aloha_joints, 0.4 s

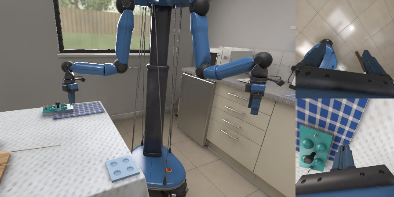R joints 70 -1 97 0 -96 -41, 199 -543 104, 1 1 -100, 49 87 1, 3. L joints 37 11 105 1 -111 -147, 421 468 225, 8 4 -100, 94 -35 6, 94. Torso joints 792. Base. Camera 1206 16 526, -94 -6 -34, -8 100 5
[0.647, 0.184, 1.829, 0.019, -1.931, -2.563, 1.00, 1.228, -0.018, 1.689, 0.009, -1.678, -0.718, 0.03, 0.792, 0.000, 0.000, 0.000]

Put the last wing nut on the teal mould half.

[0.647, 0.184, 1.828, 0.018, -1.931, -2.563, 1.00, 1.416, 0.087, 1.574, -0.002, -1.665, -0.658, 0.00, 0.792, 0.000, 0.000, 0.000]
